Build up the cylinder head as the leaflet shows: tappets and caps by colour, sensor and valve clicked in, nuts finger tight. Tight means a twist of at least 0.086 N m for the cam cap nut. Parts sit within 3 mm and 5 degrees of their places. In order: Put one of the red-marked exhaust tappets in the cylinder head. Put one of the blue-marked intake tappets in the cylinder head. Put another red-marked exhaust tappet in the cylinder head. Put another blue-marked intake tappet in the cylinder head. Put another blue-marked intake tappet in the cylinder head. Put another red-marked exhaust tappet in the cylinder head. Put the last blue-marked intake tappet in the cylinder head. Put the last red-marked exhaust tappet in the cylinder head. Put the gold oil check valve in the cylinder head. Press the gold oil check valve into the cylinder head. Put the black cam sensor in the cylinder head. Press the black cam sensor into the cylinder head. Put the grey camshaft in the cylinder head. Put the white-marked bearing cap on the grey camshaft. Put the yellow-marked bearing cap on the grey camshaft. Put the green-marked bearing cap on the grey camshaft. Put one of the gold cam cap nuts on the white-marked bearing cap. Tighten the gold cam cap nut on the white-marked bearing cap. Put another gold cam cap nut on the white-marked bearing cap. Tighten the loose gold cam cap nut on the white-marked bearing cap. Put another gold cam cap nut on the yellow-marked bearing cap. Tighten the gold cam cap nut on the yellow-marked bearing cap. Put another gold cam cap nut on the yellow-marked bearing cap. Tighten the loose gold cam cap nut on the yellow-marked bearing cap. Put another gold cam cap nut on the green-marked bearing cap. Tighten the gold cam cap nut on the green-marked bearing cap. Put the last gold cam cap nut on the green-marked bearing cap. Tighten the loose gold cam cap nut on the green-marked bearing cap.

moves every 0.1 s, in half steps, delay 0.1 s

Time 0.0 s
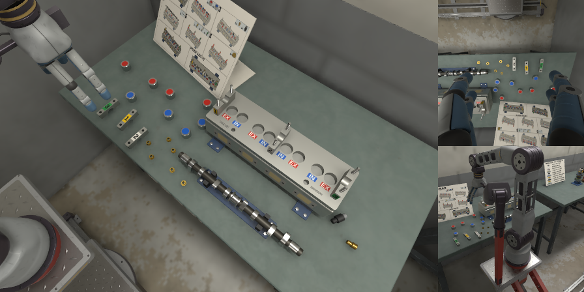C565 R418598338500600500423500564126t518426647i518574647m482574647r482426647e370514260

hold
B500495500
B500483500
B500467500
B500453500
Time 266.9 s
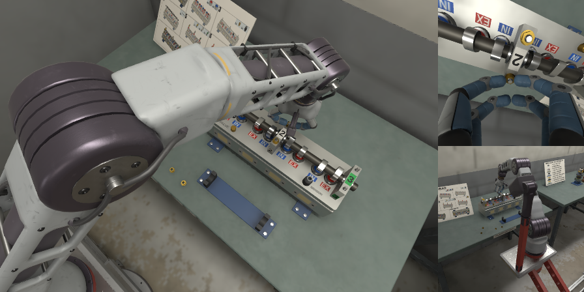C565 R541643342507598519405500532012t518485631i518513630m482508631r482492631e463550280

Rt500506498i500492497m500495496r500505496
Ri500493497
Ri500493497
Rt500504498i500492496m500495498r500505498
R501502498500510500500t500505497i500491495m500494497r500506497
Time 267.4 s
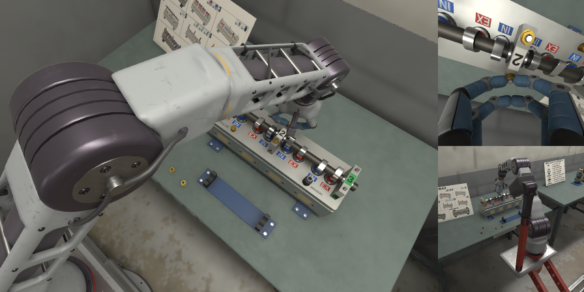C565 R541643342507598519405500532008t518488630i518511630m482506629r482494629e463550280

R507502495500546500500i500490495
R511502493500582500500t500506497i500489495m500493496r500507496
R512502489502600501500
R510502488502604501500t500507497i500488493m500491495r500509495
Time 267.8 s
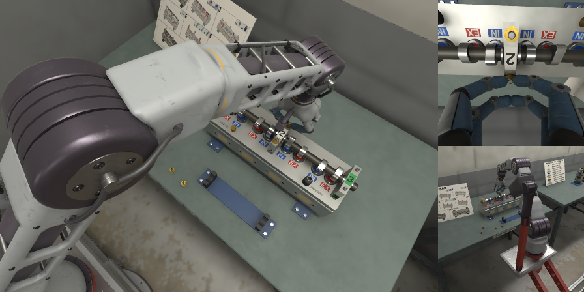C565 R542643341513598514426500567007t518488630i518512631m482506629r482494629e462549281

R507502485500606500500t500507496i500486492m500491494r500510494
R506502484500608500500
R501502483500610500500t500508496i500485491m500489493r500511493
R499502483500612500500t500508495i500484490
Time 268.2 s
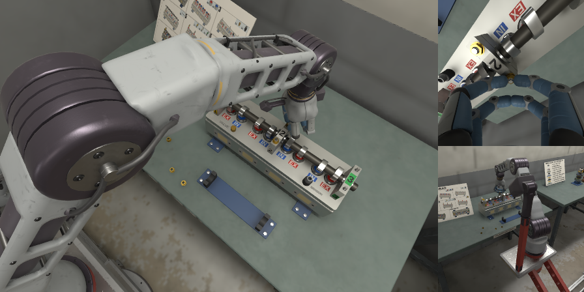C565 R544643337519598501494500600007t518488630i518512631m482506629r482494629e461550283

R496502483500614500500i500483490m500488492r500512492
R492502485500618500500t500509495i500482489m500487492r500513492
R489502485500620500500t500510494i500482488m500486491r500514491
R486502488500620500500
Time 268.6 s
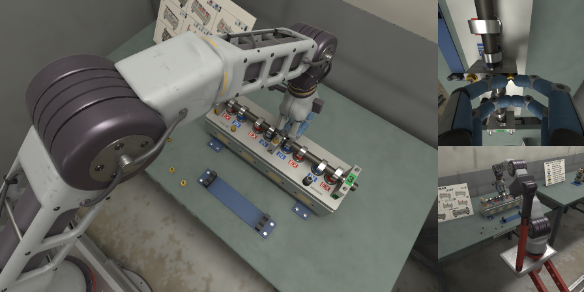C565 R543643334514598486571500571007t518488630i518512631m482506629r482494629e463553286

R484502492499620502500i500480487m500485490r500515490
R483502496499620502500t501511493i500479486m500484489r500516489
R483502499500620500500
R482502503500622500500t500512493i500478485m500483488r500517488
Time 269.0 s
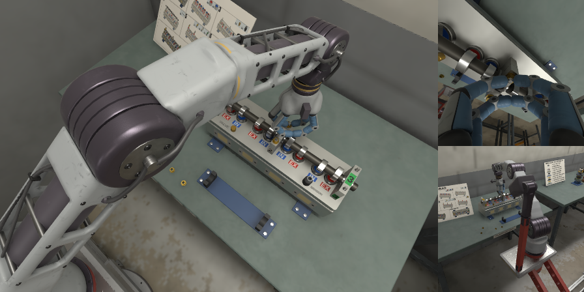C565 R539643332498598480600500491007t518488630i518512631m482506629r482494629e467560289

R484502507500622500500t500513492i500478484m500482487r500518487
R485502511502620501500
R488502514502620501500t500514491i500477483m500481486r500519486
R492502516502620501500
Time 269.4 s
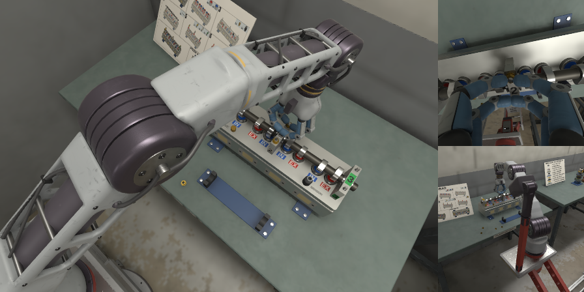C565 R535643334484598489557500418007t519488630i518511631m482506629r482494629e470563288

R496502517500620500500t500515490i500475481m500480484r500521484
R500502518502622501500
R504502517502622501500t500516489i500474480m500478483r500522483
R507502516502622501500
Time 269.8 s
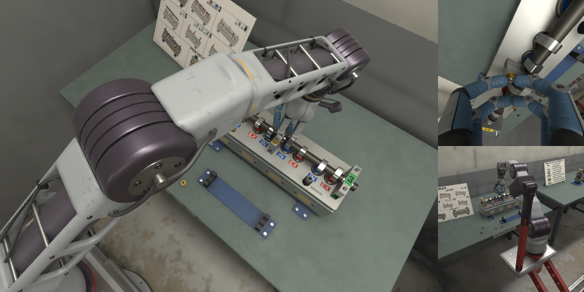C565 R535643338481598505473500404008t519487631i518512631m482506629r482494629e470560285

R508502515502608501500t500518487i500473479m500478483r500522483
R504502511502564501500
R501502506500522500500t500513491i500480487m500484489r500516489
Rt500503498i500495498m500496498r500504498
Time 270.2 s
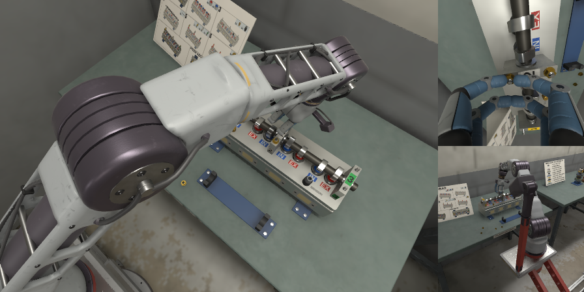C565 R536643341487598515423500436008t519487631i518511631m482505629r482495629e469556282

Rt500499500i500500501m500500501r500501500
Rt500499500i500501500m500501500r500500499
Rt500498500i500502500r500500499
Rm500500499r500499499
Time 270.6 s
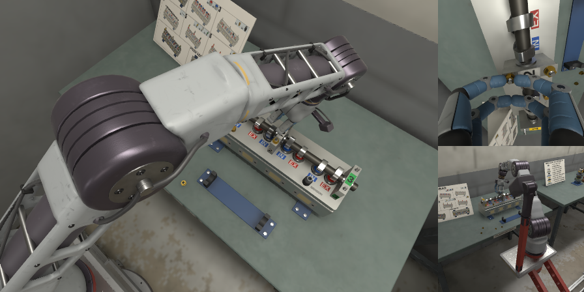C565 R536643341488598515423500436010t519486631i518513631m482507630r482494629e468556282

Rt500496500i500504500m500503499r500497499
Rt500494500i500508500m500509501r500490501
Rm500511501r500489501
Ri500504499
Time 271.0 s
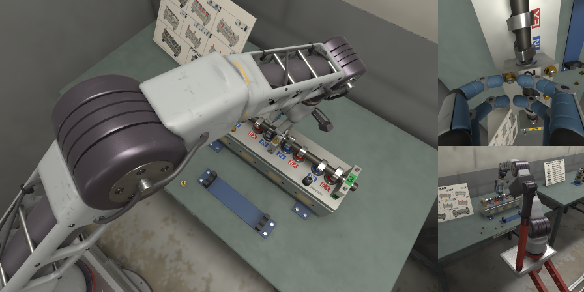C565 R536643341487598515423500436021t519481631i518518631m482512630r482487629e468556282

Rt500500499i500500499m500505501r500495501
Ri500499500
Rt500501500
Rt500501500
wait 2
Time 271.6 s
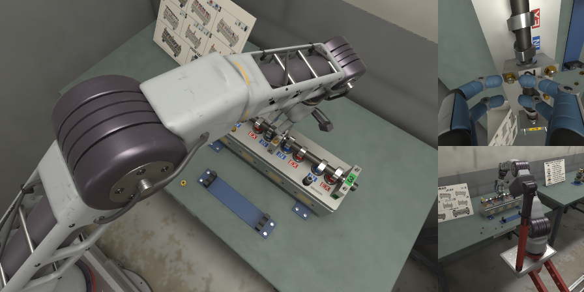C565 R536643341488598515423500436023t519480631i518520631m482519631r482481631e468556282

R497484500500498500500
R494468500500494500500t500499500i500501500m500502500r500499500
R480456502500476500500
R463456503498456499500m500501500
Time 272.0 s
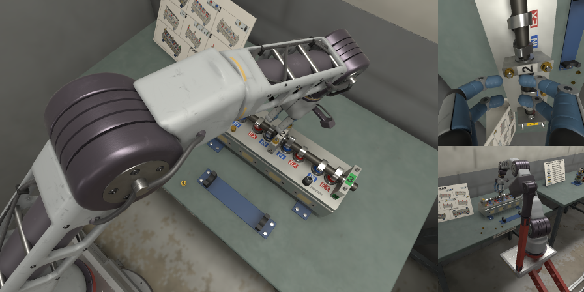C565 R535639341487598515426500433024t519480631i518520631m482520631r482480631e468555281

R441460505498434499500
R427468506498416499500
R418480507498406499500
R417488506500402497500
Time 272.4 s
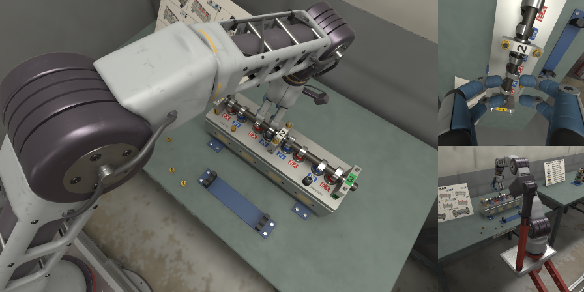C565 R522631342483598506469500405025t519479631i518520631m482520631r482480631e461549282

R415496507500400497500
R415500507498400499500
R415506507500402500500
R414510506501402498500
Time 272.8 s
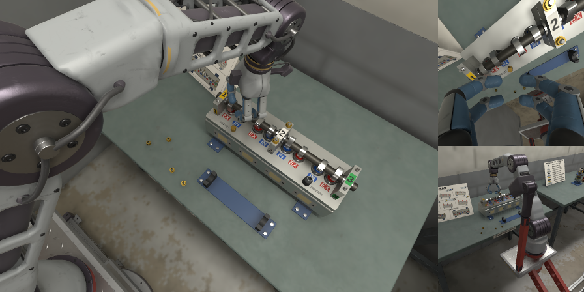C565 R504630343485599494540500408025t519479631i518520631m482520631r482480631e450542284

R414514506501402498500
R414518506501402498500
R417524506501402498500
R415528505501402498500
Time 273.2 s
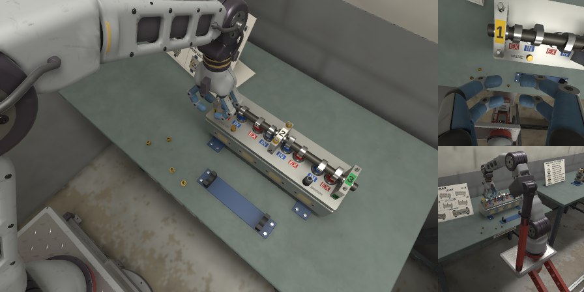C565 R486634343494599487590500457025t519479631i518520631m482520631r482480631e438535284

R417536506502404501500
R417542506502404501500
R418554504502406501500
R421564504502410501500
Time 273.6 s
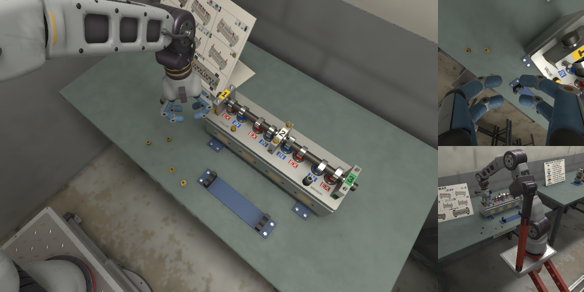C565 R469642344504599487596500527025t519479631i518520631m482520631r482480631e428531284

R431582505502420501500
R439596504502430501500
R456604502502448501500
R472604500502466501500
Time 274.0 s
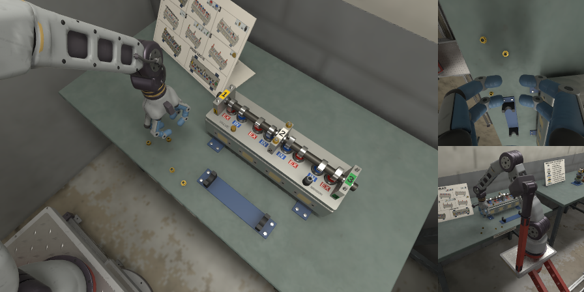C565 R455660345509599491567500574025t519479631i518520631m482520631r482480631e422532289

R486594501502484501500
R493576499502494501500
R499554502
R500536500
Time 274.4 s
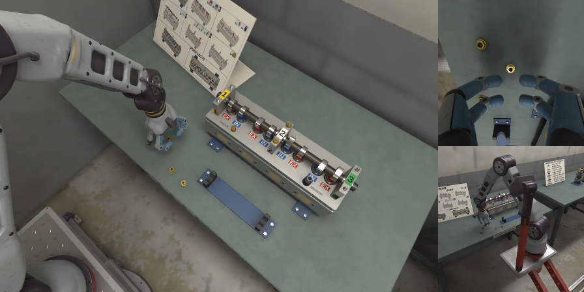C565 R452679345510599493558500581025t519479631i518520631m482520631r482480631e425539299

R500518500
hold
hold
hold
R502502504500474500500
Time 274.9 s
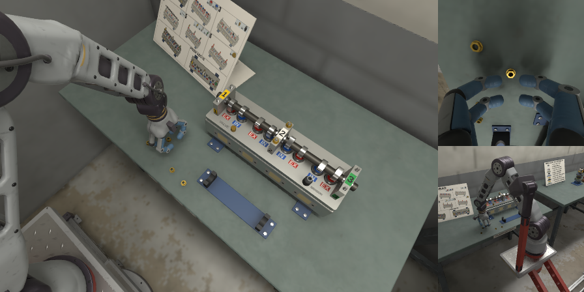C565 R452682345510599493559500581025t519479631i518520631m482520631r482480631e426542302

R504504508500448500500
R505508509500436500500
R504512508500440500500
R503518505500462500500
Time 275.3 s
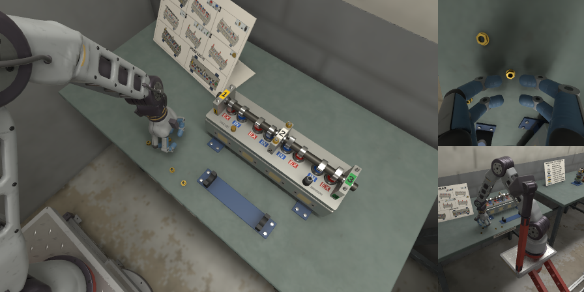C565 R453683347511599496532500595025t519479631i518520631m482520631r482480631e426542302

R502520501t500502500i500498500m500498500r500502500
R500516500t500506500i500495500m500495500r500505500
R500512500t500505500i500495500m500495500r500505500
Rt500504500i500495500m500495500r500505500
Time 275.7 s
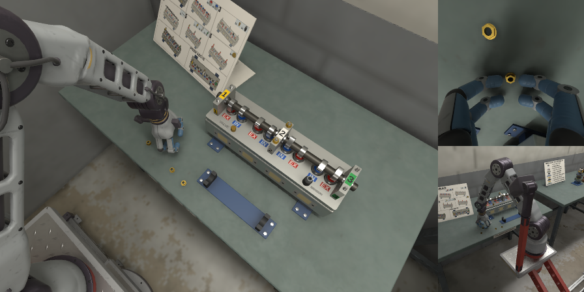C565 R453687347512599498515500599020t519482631i518519631m482519631r482482631e427544304

R500504500t500502500i500495500m500495500r500505500
Rt500502501i500496501m500495500r500505500
Rt500502501i500496501m500495500r500505500
Rt500498501i500501501m500495500r500505500
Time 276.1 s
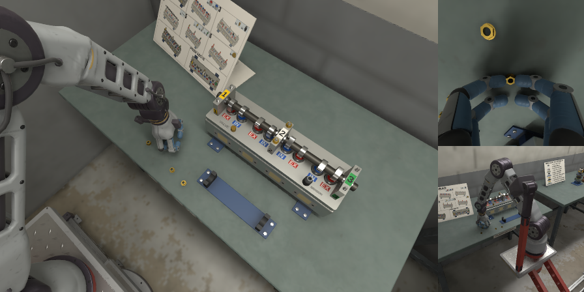C565 R453687348511599498516500599011t519486630i518514630m482512631r482488631e427545304

Ri500501500m500495500r500505500
Rt500498500m500495500r500505500
Rt500502499i500497499m500498498r500502498
Rt500504499i500494498m500496497r500504497
